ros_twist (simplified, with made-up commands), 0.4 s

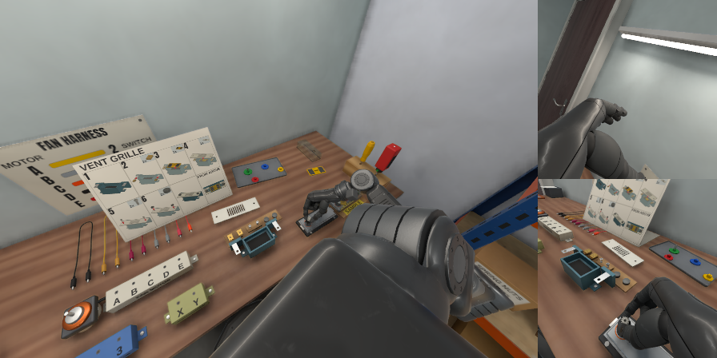R 199 -395 63, -12 49 -87, 97 23 0, 0, tips 15 37 125, 16 58 126, 7 45 63, -10 43 56, -22 42 50. L 432 287 591, 89 -36 -28, -44 -84 -33, 96, tips 15 12 123, 21 -106 124, 4 -106 125, -13 -107 122, -28 -104 102. Base. Head -42 47. Camera 52 -55 640, 50 -46 -74, -68 -74 1

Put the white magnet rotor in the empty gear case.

right_twist: {linear: {x: 0.002, y: -0.001, z: -0.017}, angular: {x: 0.00, y: 0.00, z: 0.00}}
right_gripper: {position: 0.000}
right_thumb: {thumb_x: 0.000, thumb_y: 0.000, thumb_z: 0.000}
right_index: {index_x: 0.000, index_y: 0.000, index_z: 0.000}
right_middle: {middle_x: 0.000, middle_y: 0.000, middle_z: 0.000}
right_ring: {ring_x: 0.000, ring_y: 0.000, ring_z: 0.000}
right_little: {little_x: 0.000, little_y: 0.000, little_z: 0.000}
left_twist: {linear: {x: 0.000, y: 0.000, z: 0.000}, angular: {x: 0.00, y: 0.00, z: 0.00}}
left_gripper: {position: 0.096}
left_thumb: {thumb_x: 0.000, thumb_y: 0.000, thumb_z: 0.000}
left_index: {index_x: 0.000, index_y: 0.000, index_z: 0.000}
left_middle: {middle_x: 0.000, middle_y: 0.000, middle_z: 0.000}
left_ring: {ring_x: 0.000, ring_y: 0.000, ring_z: 0.000}
left_little: {little_x: 0.000, little_y: 0.000, little_z: 0.000}
cmd_vel: {linear: {x: 0.000, y: 0.000}, angular: {z: 0.000}}
head: {pan: 0.00, tilt: 0.00}
